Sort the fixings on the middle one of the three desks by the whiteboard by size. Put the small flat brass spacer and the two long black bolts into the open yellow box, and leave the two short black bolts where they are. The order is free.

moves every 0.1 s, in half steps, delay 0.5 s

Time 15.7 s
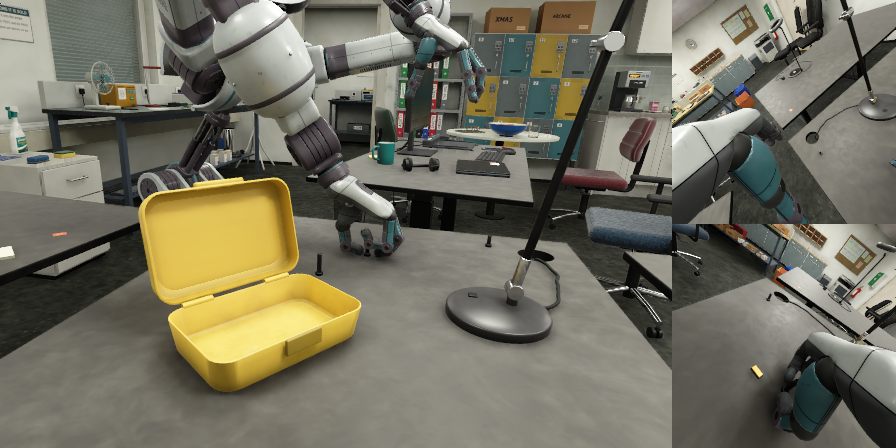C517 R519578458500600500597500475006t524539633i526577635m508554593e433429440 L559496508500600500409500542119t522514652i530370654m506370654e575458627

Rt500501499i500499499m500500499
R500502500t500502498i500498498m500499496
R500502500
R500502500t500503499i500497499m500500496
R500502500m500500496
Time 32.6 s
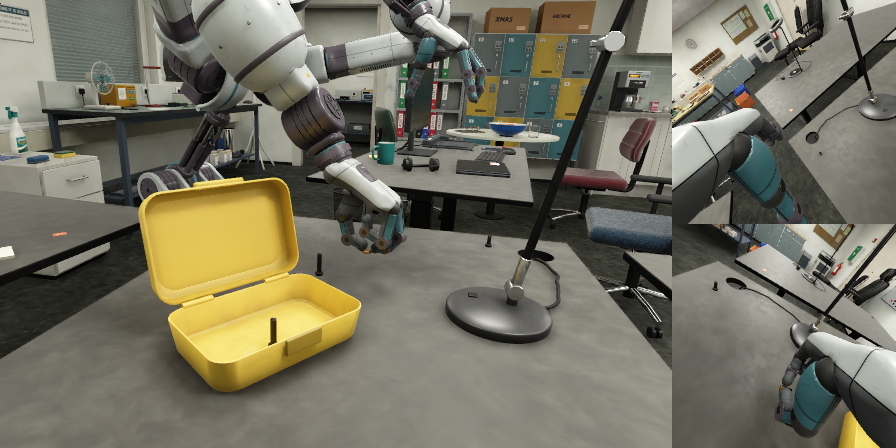C517 R515565429494600502593506463000t524544633i527570635m509555581e427417446 L559496508500600500409500542119t522514652i530370654m506370654e575458627

R457494435500466508500e478526477
R455496435500466508500e470530472
R451500438500466508500e475532473
R450502441498466509500
R448506441498466507500
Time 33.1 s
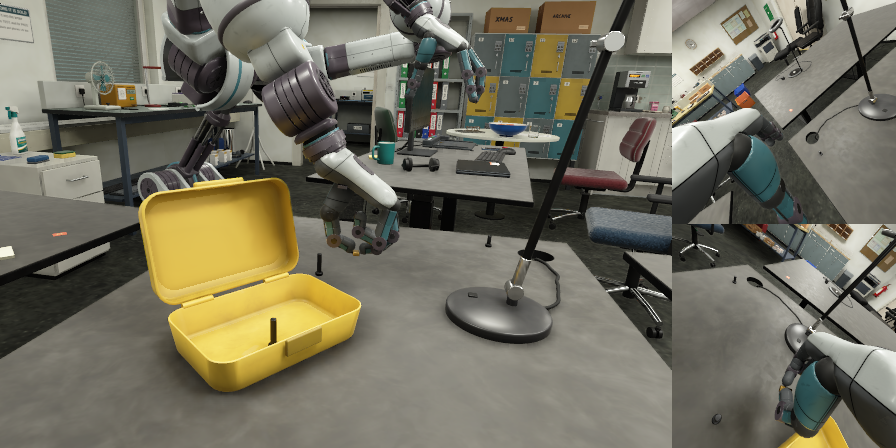C517 R507559410487599500599513495000t524544633i527570635m509555581e435414450 L559497508500600500409500542119t522514652i530370654m506370654e575459627

R446508443498466507500
R447512447498468507500
R455512454498470507500
R469516469497478505500
R486516485497486505500
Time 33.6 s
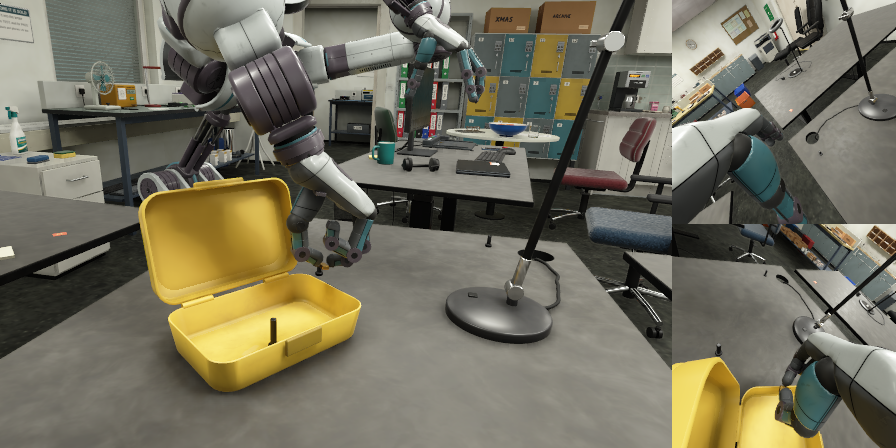C517 R494559392481598494594520527000t524544633i527570635m509555581e428422443 L559496508500600500409500542119t522514652i530370654m506370654e575459627

R497510495499494502500
hold
hold
R500498500
R500500500
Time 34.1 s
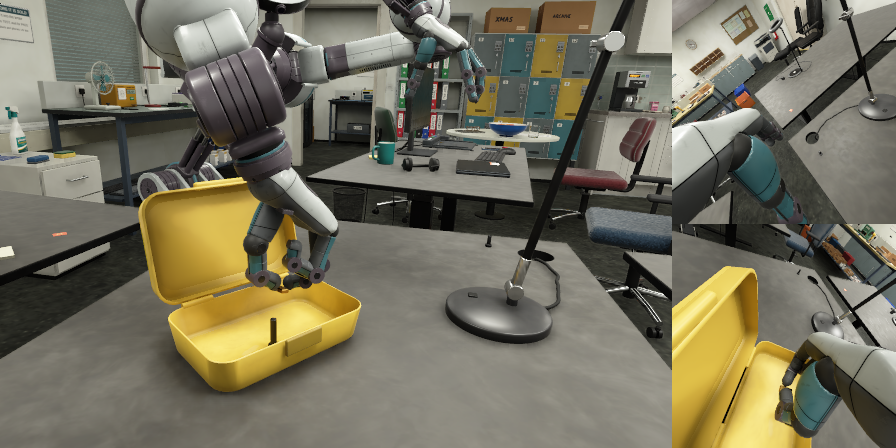C517 R482562380479597487583525550000t524544633i527570635m509555581e427430439 L559496508500600500409500542119t522514652i530370654m506370654e575459627

R500510500
R500524500
R500538500
R500546500
R500542500
R500532500
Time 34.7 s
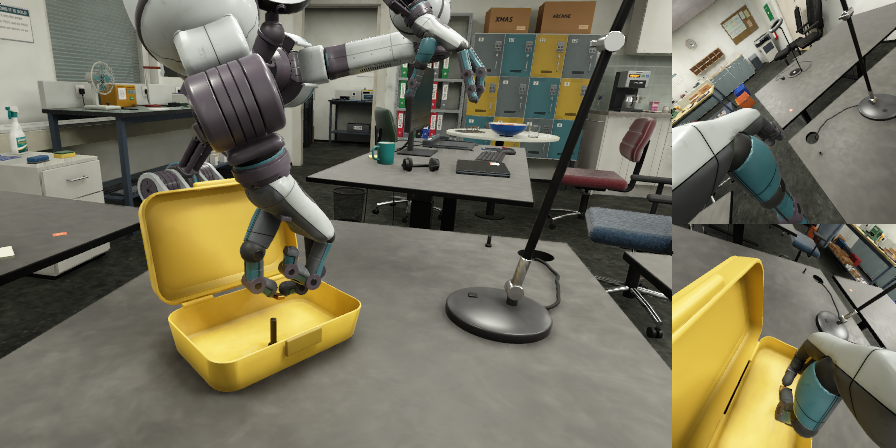C517 R482563380478597486582526551000t524544633i527570635m509555581e427431438 L559496508500600500409500542119t522514652i530370654m506370654e575459627

R500522500
R500516500
R500508500t501504498
R498504500
hold
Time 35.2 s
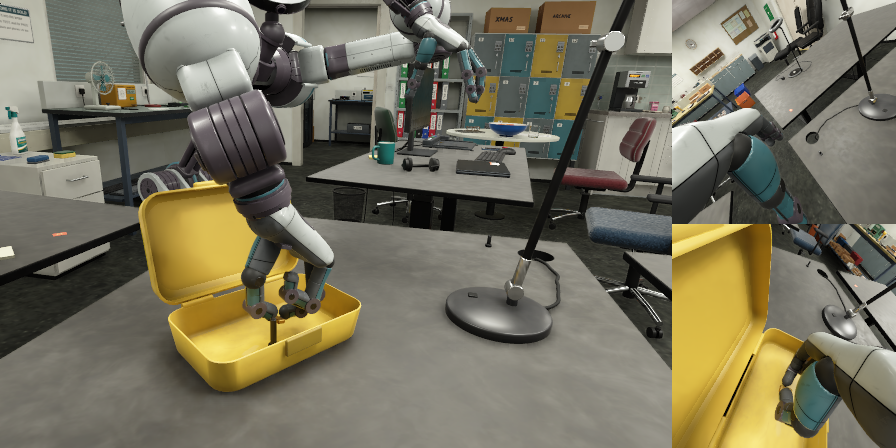C517 R482573380478597486582526551000t524544633i527570635m509555581e428437435 L559496508500600500409500542119t522514652i530370654m506370654e575459627

R500502500
hold
hold
R500498500500500502500t501502499i500499500
R500494500t499500500i500501500
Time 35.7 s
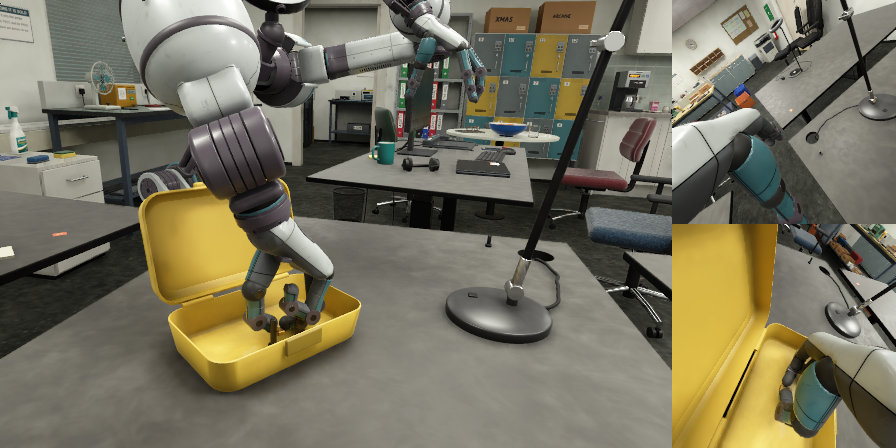C517 R482576380479597486582526551000t524544633i527570634m509555581e428439435 L559496508500600500409500542119t522514652i530370654m506370654e575459627

R500494500t500499500
hold
Rt500497500i499503500m500500502
Rt500495500i499506501m500499506
Rt500494500i499508501m500500507
R500500500m500500507
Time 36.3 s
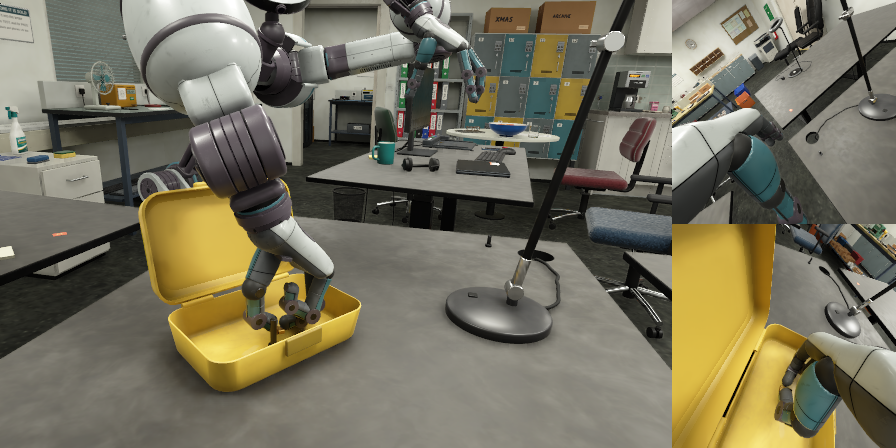C517 R482575380478597487582526551000t524544633i527571634m509555581e429438435 L559496508500600500409500542119t522514652i530370654m506370654e575459627

Rm500500506
R500496500m500500505
R500484500t500497500i499503500
R500468500t500495500i499505500
R503442503500506498500
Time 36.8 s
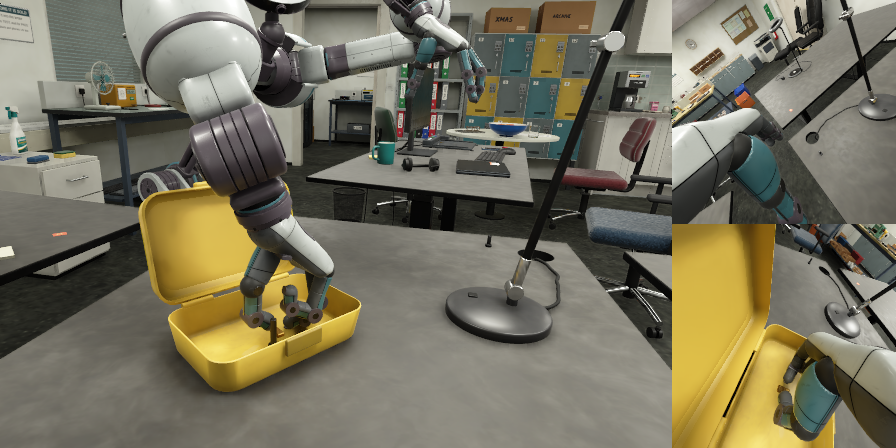C517 R482575380478597486582526551008t524538633i526578635m509555588e429438435 L559496508500600500409500542119t522514652i530370654m506370654e575459627

R509426510501512498500
R529440532503522495500
R546470552504532493500
R557490564504534493500
R558498568504534491500
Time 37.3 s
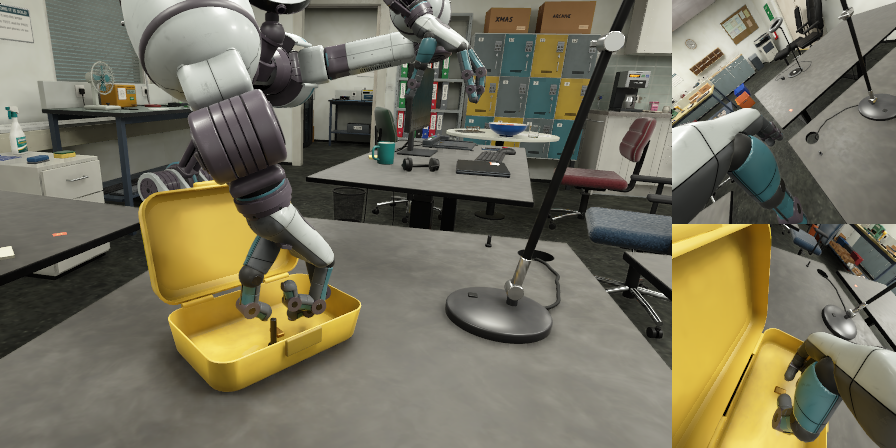C517 R482568380478597487583526550015t524533633i525583635m509555593e427433437 L559496508500600500409500542119t522514652i530370654m506370654e575459627

R559500570502534491500
R556502573501534489500
R549504572501534489500
R539506571501536489500
R525504568499536490500
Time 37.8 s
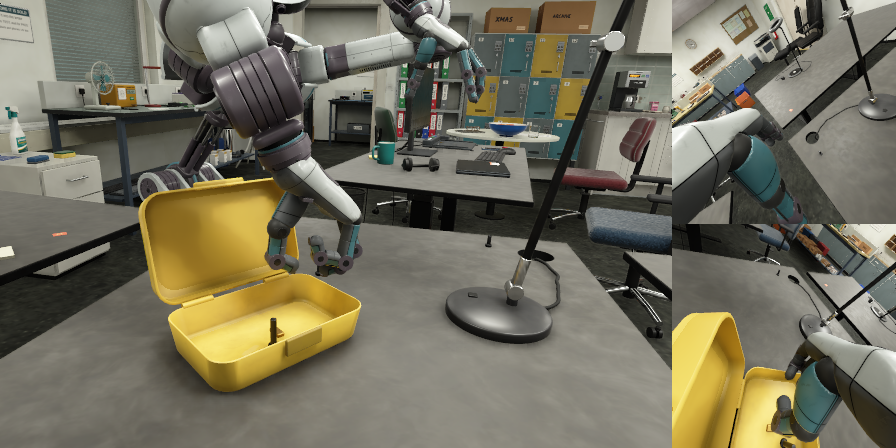C517 R495560394482598495595519526017t524532633i525584635m509555593e427421444 L559496508500600500409500542119t522514652i530370654m506370654e575459627

R507502568498534490500
R480502567498534490500
R456504563498534490500
R440508555498532490500
R441512546498528490500
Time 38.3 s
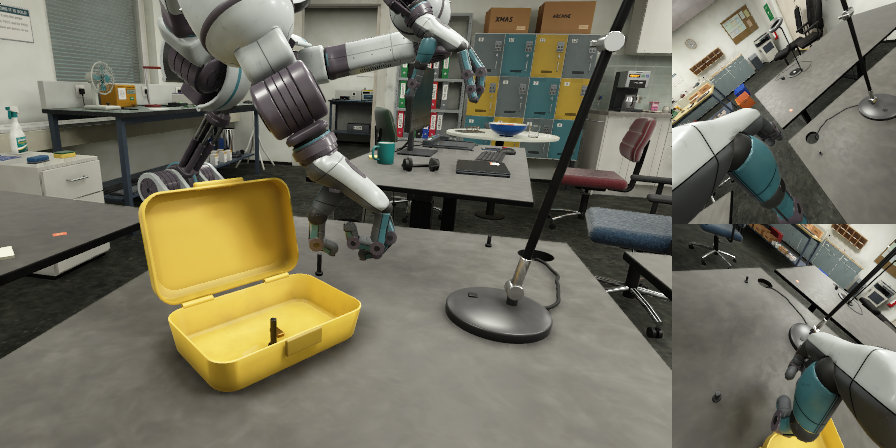C517 R507560414490599501599510493017t524532633i525584635m509555593e427415448 L559496508500600500409500542119t522514652i530370654m506370654e575459627

R460518531499520494500
R483520515500512498500
R497514503
hold
hold
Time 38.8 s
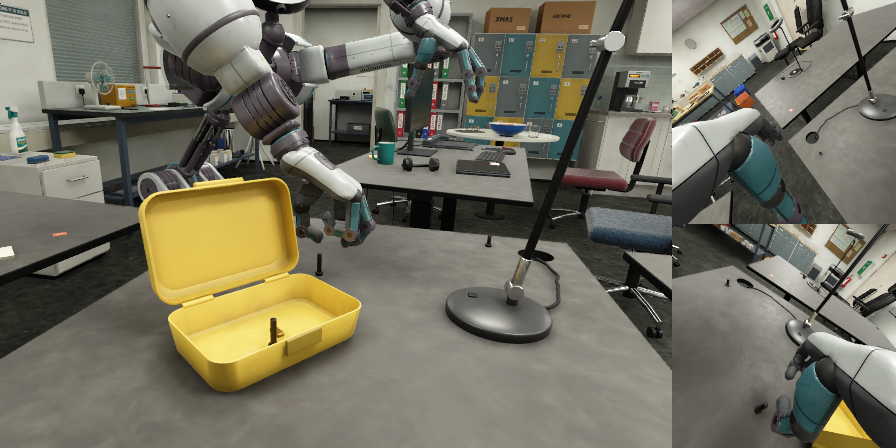C517 R497562430499600500593501463017t524532633i525584635m509555593e402418445 L559496508500600500409500542119t522514652i530370654m506370654e575459627

R498498500
R500502500t500502500i500498500
R502512500t500501500i500499500
R502524501t500503499i500497499m500500498
R502538501t500501500i500498500m500500501
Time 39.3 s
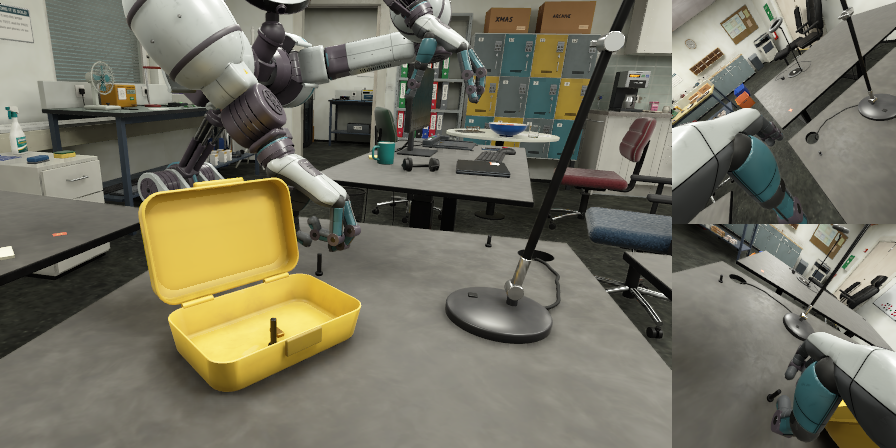C517 R494565432500600500591500458017t524532633i525584635m509555593e397423443 L559496508500600500409500542119t522514652i530370654m506370654e575459627

R500546502t500499500i500499500m500500501
R500542502t500501500i500498500m500500499
R502532501t500500501m499500500
R502522501t501500500i500499500m499500500
R500514502t500502499i500497499m500500499
